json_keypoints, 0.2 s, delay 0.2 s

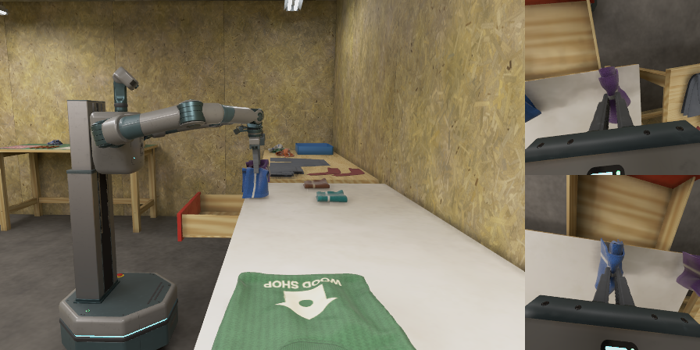R 728 -89 938, 5 14 -99, 0 99 14, 11. L 730 203 940, 5 13 -99, 0 99 13, 14. Base. Camera 778 -1892 1206, -1 99 -16, 100 1 0
{"right": {"points": [722.6, -105.4, 1056.9, 728.0, -104.5, 936.0, 728.1, -73.7, 940.2]}, "left": {"points": [724.1, 187.1, 1058.3, 730.6, 220.1, 941.9, 730.4, 186.3, 937.3]}, "base": [0.0, 0.0, 0.000]}

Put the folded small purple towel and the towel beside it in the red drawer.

{"right": {"points": [662.1, -88.2, 1061.0, 669.4, -88.2, 940.5, 669.5, -62.6, 943.3]}, "left": {"points": [664.4, 157.7, 1061.2, 672.9, 185.2, 943.9, 672.8, 157.0, 940.7]}, "base": [-0.1, 0.0, 0.000]}
